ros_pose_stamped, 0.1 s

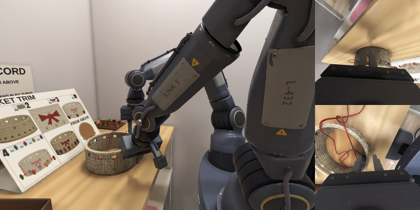R 429 -35 102, 0 0 -100, -94 -34 0, 32. L 387 87 71, 37 -41 -83, 74 67 0, 7. Base. Camera 213 520 347, 22 -95 -20, -97 -23 1
right_pose: {position: {x: 0.4287, y: -0.0349, z: 0.1023}, orientation: {x: -0.820, y: 0.573, z: 0.000, w: 0.001}}
right_gripper: {position: 0.0318}
left_pose: {position: {x: 0.3874, y: 0.0873, z: 0.0714}, orientation: {x: 0.386, y: 0.876, z: -0.118, w: 0.263}}
left_gripper: {position: 0.0069}
base: {forward: 0.0000, left: 0.0000, turn_left: 0.000}

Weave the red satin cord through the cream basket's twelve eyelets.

right_pose: {position: {x: 0.4283, y: -0.0350, z: 0.0876}, orientation: {x: -0.820, y: 0.573, z: 0.000, w: 0.001}}
right_gripper: {position: 0.0000}
left_pose: {position: {x: 0.3874, y: 0.0873, z: 0.0713}, orientation: {x: 0.386, y: 0.876, z: -0.118, w: 0.263}}
left_gripper: {position: 0.0004}
base: {forward: 0.0002, left: -0.0002, turn_left: 0.000}
